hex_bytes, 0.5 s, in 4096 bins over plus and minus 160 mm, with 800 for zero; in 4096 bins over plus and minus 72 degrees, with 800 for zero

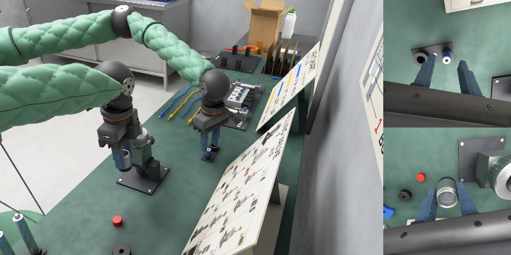R -156 451 526, 0 100 0, 25 0 97, 33. L 73 535 703, 0 100 0, -73 0 -68, 39. Camera 1378, 2 56 83, 100 -3 0

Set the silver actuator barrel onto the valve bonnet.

80F96A51C7FF7FE5DCFFB7FF7FF800800800800A58
